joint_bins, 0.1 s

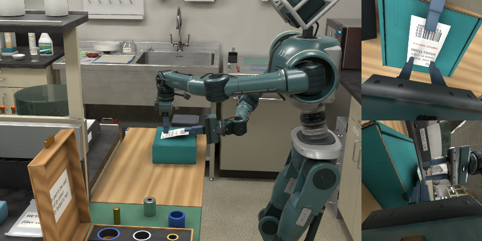R joints 32 20 -83 106 -49 -80 -2, 469 -11 97, 99 4 -12, 12 1 99, 0. L joints 81 1 -89 53 83 -86 54, 555 -6 108, -1 1 -100, -3 100 1, 40. Torso joints 472. Base. Camera 373 1769 760, 7 -94 -33, -100 -7 1

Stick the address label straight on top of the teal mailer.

128 128 128 128 128 128 128 0 126 127 128 126 127 130 127 93 128 128 128 128
